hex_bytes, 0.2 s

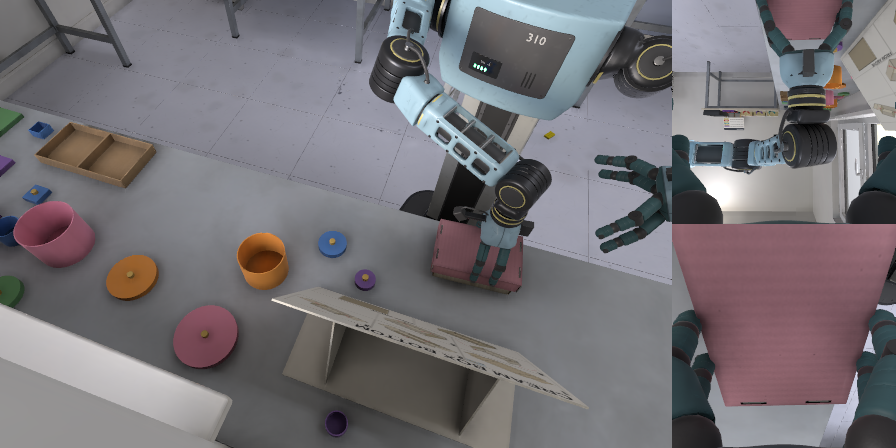R 314 720 421, 4 100 1, 28 -2 96, 112, tips 19 -66 131, 19 69 130, -19 68 130, -19 -65 129. L 445 531 409, -76 59 28, -34 0 -94, 112, tips 19 84 120, 19 -83 120, -19 -83 120, -19 83 121. Base. Camera 781, -1 82 57, 100 1 0

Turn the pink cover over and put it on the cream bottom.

8017FD83C80080080012A800800800800800800800800800800800800800800800800800800000800800800800800800800800800800800800800800800
